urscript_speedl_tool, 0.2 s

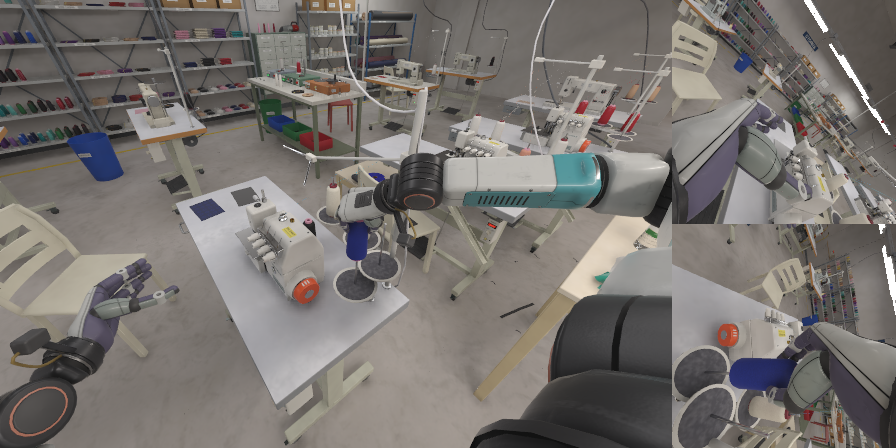R 49 381 471, 9 88 47, -98 -1 21, 36, tips 15 18 122, 22 68 123, 4 70 123, -12 62 120, -28 64 108. L -335 374 316, 60 9 80, 80 -4 -60, 93, tips 15 10 122, 21 -103 119, 4 -105 123, -13 -106 119, -28 -101 98. Camera 1468, 0 62 79, 100 0 0

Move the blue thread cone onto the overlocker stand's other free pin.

speedl(in_tool([0.096, 0.002, 0.170, 0.00, 0.00, 0.00]), a=5) # right
rq_move(196) # right
set_thumb([0.000, 0.000, 0.000]) # right
set_index([0.000, 0.000, 0.000]) # right
set_middle([0.000, 0.000, 0.000]) # right
set_ring([0.000, 0.000, 0.000]) # right
set_little([0.000, 0.000, 0.000]) # right
speedl(in_tool([0.000, 0.000, 0.000, 0.00, 0.00, 0.00]), a=5) # left
rq_move(0) # left
set_thumb([0.000, 0.000, 0.000]) # left
set_index([0.000, 0.000, 0.000]) # left
set_middle([0.000, 0.000, 0.000]) # left
set_ring([0.000, 0.000, 0.000]) # left
set_little([0.000, 0.000, 0.000]) # left
